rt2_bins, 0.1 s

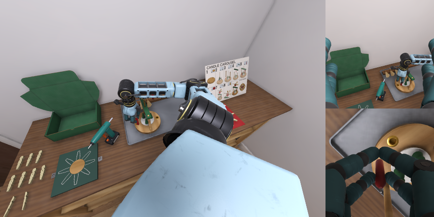R 412 -324 130, 7 1 -100, 20 -98 1, 0, tips 19 -7 130, 19 6 130, -19 14 131, -19 -13 131. L 349 136 685, 47 -88 -7, -88 -47 -1, 112, tips 19 66 131, 19 -66 131, -19 -66 131, -19 66 131. Base. Head -63 49. Camera 88 -69 654, 30 -58 -76, -89 -46 0

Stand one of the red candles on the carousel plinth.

0 128 128 126 128 128 128 254 128 128 128 128 128 128 128 128 128 128 128 128 128 128 128 128 128 128 0 128 128 128 128 128 128 128 128 128 128 128 128 128 128 128 128 128
